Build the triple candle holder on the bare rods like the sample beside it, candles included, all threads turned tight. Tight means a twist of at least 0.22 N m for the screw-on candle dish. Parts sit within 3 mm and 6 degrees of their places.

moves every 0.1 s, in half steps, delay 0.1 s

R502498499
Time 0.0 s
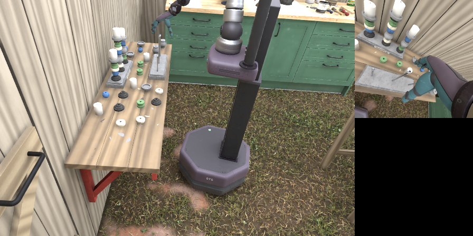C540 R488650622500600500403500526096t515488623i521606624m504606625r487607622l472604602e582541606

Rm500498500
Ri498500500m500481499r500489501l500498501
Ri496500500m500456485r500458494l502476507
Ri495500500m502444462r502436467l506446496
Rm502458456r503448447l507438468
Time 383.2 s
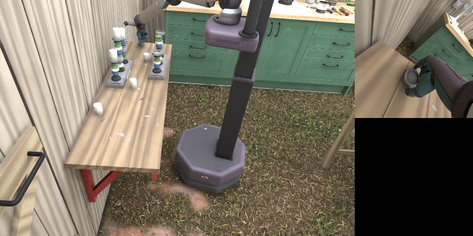C540 R446703704500600500503500600040t515510624i516586626m507544574r490541566l479539560e504599631

Rt500504500
Ri499497500
Rt499503500
R501496497t500503500
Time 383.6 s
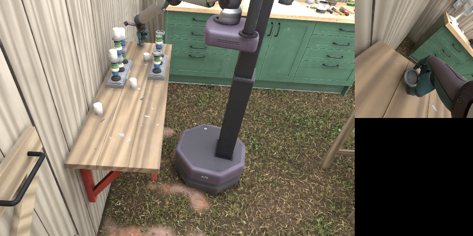C540 R446703704500600500503500600035t515513624i515584626m507544574r490541566l479539560e504599631

R502482495500496500500t500501500i500499500
R504468488500492500500t501507499i501493499m500500498r500500499l500501498
R510454475501482502500t501514498i502486498m500500497r500500497l501500497
R515448460500472500500t501516497i502484498m500500497
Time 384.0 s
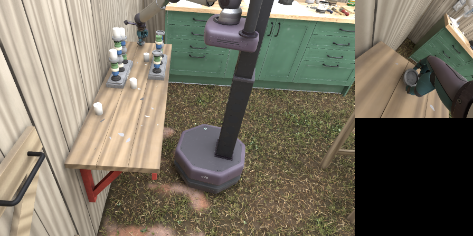C540 R446700703500600500500500600033t515515624i515582626m507544573r490541565l479539559e504595631

R521446447500462500500t501518497i501482498m500500497r500500497l501500497
R521444438500458500500t501518497m500500497r500500497
R522444434500456500500m500500497l500500498
R524440433500456500500m500500497r500500497l500500498
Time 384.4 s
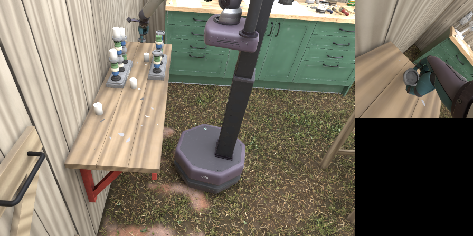C540 R449689692500600501475499597032t515516624i515581625m507544569r490540561l479539555e500571624

R524438433499454498500
R524434433497454499500m500500497r500501497l500501498
R524432433497454499500
R524430433498454501500m500500497l500501498e492438422
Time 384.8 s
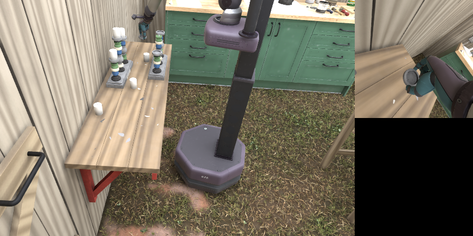C540 R452680683500600500453500588032t515516624i515581625m507544566r491541558l479540553e499560616

R521430432500454500500m500501498r499501498e493446419
R521432432500454500500e501446429
R522434434500454500500e513442450
R523436436500454500500m500501499r500502499l500501499e520440462
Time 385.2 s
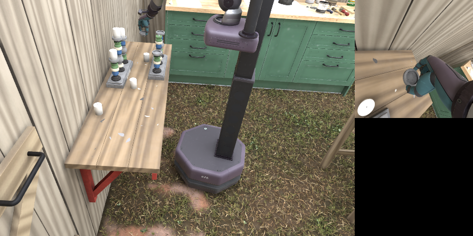C540 R456667670500600501428500569032t515516624i515581625m507545563r490542556l479541551e498547600

R524438435498454501500e527438470
R524438433497454499500
R527442432497454499500
R531444430500454500500
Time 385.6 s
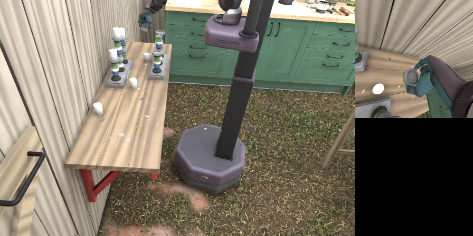C540 R459657660500600500413500550033t515516624i515581625m507545562r490543556l478542551e501539596

R538448430500454500500
R540450431500454500500
R546456429498454501500
R548460430497454499500
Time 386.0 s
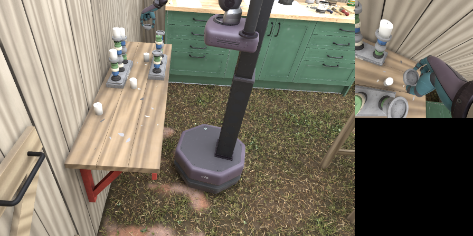C540 R465648648500600501403500524033t515516624i515581625m507545562r490543556l478542551e508529592

R555466432497454499500
R557470436499454498500e534466487
R558478439500456500500e530472489
R554482445500460500500
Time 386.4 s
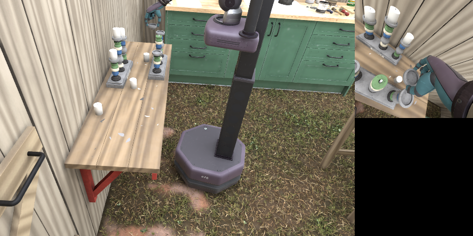C540 R474643636500600500400500497033t515516624i515581625m507545562r490543556l478542551e516521590

R546490457498468501500
R535496468497478499500
R521500481497488499500
hold
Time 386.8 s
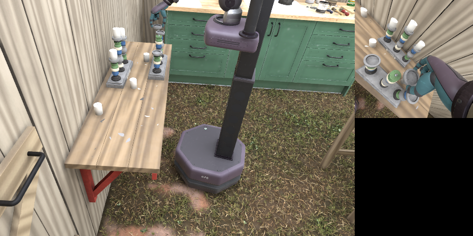C540 R481641628500600500402500479033t515516624i515581625m507545562r490543556l478542551e520518589

R505500496500498500500
hold
R503498501t500518497i502482498
hold
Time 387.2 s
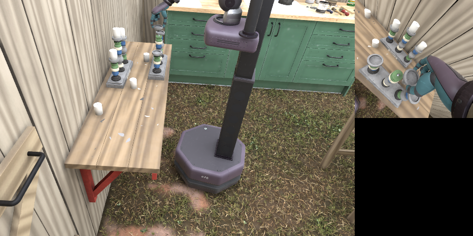C540 R482641627500600500403500477033t515516624i515581625m507545562r490543556l478542551e520517589

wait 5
R503500501
hold
hold
hold
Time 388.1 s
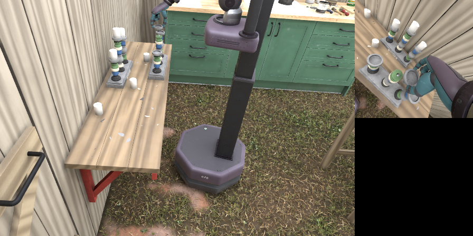C540 R482641628500600500403500477033t514516624i515581625m507545562r490543556l478542551e520517589

R507500485
R511500468
R513502456
R512504459
R509506469
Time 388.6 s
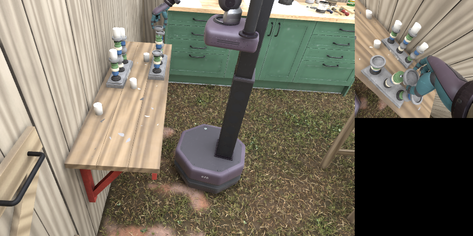C540 R483642623500600500403500477033t514516624i515581625m507545562r490543556l478542551e522516587

R506510483
R503514492
R504516499
R502516499
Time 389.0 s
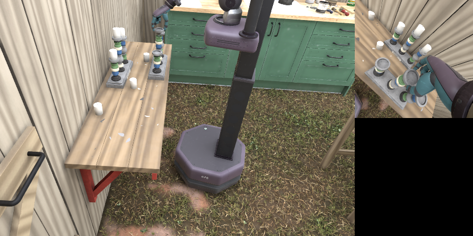C540 R484643620500600500403500477033t514516624i515581625m507545562r490543556l478542551e521516586

R503512501t502518497
hold
hold
hold
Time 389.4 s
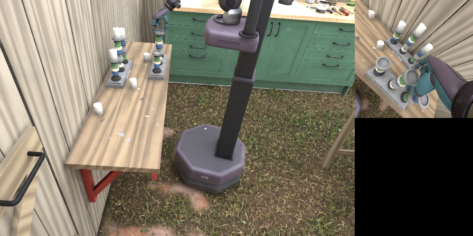C540 R484646619500600500403500477032t515516624i515582626m507545562r490543556l478542551e519518587

hold
hold
R503500501500526500500
R503498501500554500500
R503498501500590500500e516484440
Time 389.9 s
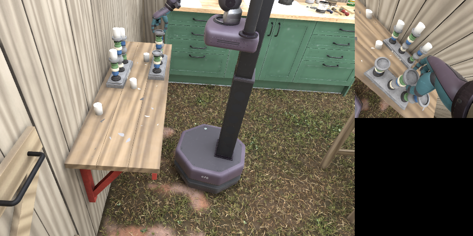C540 R484646620500600500401500490033t516516624i516581626m507545562r490543556l478542551e520517586

R503498501500612500500
R504498500502626499500
R505500502502632499500e497520351
R507500502502636499500
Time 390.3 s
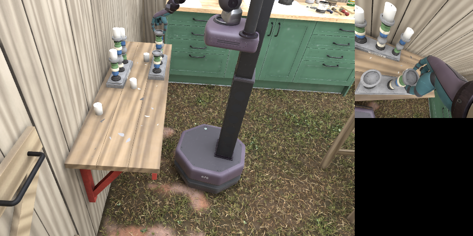C540 R484646620500600500417500556033t517515624i516581626m507545562r490543556l478542551e522516568

R505500502500638500500
R504498500500640500500e488586333
R504498500500640500500
R505498502502640499500
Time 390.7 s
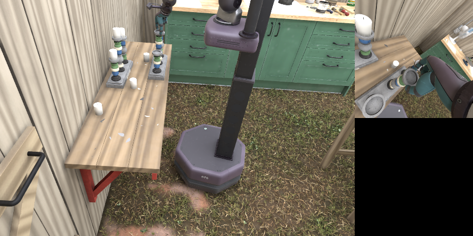C540 R484646619500600499485501599033t517515624i516580626m507545562r490543556l478542551e519529540

R505500502502640499500e451596450
R505500502500640500500
R505500502500642500500
R506500504499642498500
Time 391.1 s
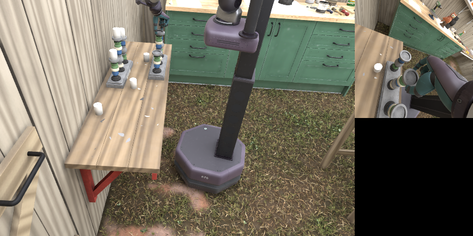C540 R484646619499600500554500584033t517515624i516580626m507545562r490543556l478542551e513541534

R506500504499640498500
R506500504497624499500
R506498504497602499500t499517497i501487498
R508498503497566499500t499507499i500495499
